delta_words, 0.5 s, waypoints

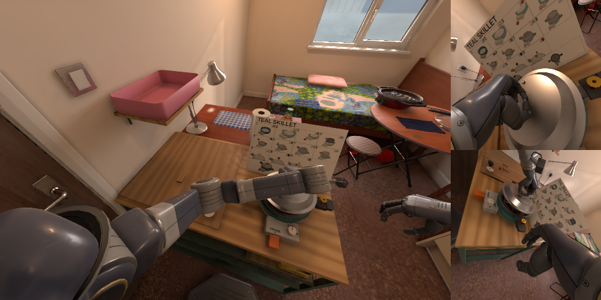R 522 481 174, 0 100 0, -65 -1 76, 39, tips 15 20 124, 24 74 126, 6 74 125, -10 40 66, -21 38 60. L 260 540 342, 0 100 -1, -12 -1 -99, 0, tips 18 -38 107, 19 -53 109, 6 -46 62, -10 -43 56, -22 -42 50. Base. Camera 673, 0 69 72, 100 0 0

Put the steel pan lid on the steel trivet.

R up 1 away 1 close 1t500500500i500500500m500500500r500500500l500500499 L down 2 away 2 tipaway 4 cw 1 tipleft 1t504475481i506524479m500500500r500500500l500500500 B500500500
